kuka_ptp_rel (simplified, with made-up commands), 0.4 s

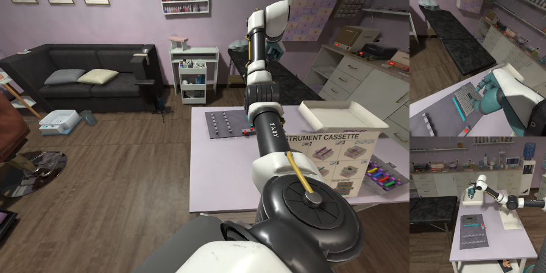R joints 80 49 45 -11 -92 49, 437 -758 386, 24 -3 -97, -5 -100 2, 9, tips 15 30 124, 15 64 126, 6 43 74, -10 40 65, -21 39 60. Torso joints 362. Base. Head -40 45. Camera 67 -59 624, 52 -45 -73, -64 -77 2

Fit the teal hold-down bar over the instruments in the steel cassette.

PTP_REL {A1 0.06, A2 0.47, A3 1.39, A4 0.86, A5 -0.77, A6 0.07}
GRIP(8.3)
SET_torso({t1 -30.3})
